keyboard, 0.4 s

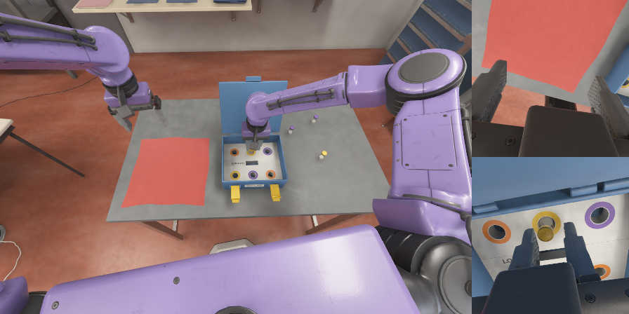R 68 606 399, 0 100 0, 100 0 4, 31. L -261 421 358, 0 100 0, 98 0 17, 94. Base. Head -10 60. Camera 675, 0 87 50, 100 0 0

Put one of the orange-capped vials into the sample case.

R> d44 r22 w9 i1 q14 j2 z19
